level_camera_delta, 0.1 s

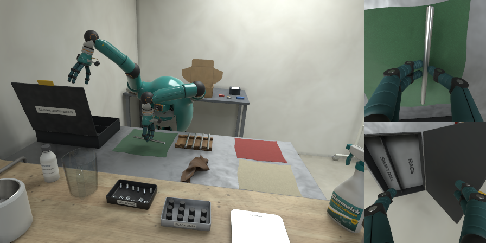R -537 261 1242, -29 93 -20, -16 -26 -95, 120, tips 0 -69 145, 12 68 147, -12 68 146. L -173 570 1206, 0 100 0, -32 0 -95, 8, tips 0 13 145, 12 -12 146, -12 -12 146. Base. Camera 621, 1 36 93, 100 -3 0

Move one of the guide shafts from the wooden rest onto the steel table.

R500500500t500500500i500500500m500500500 L488504496499489501492t500495498i500504499m500503499 B500500500
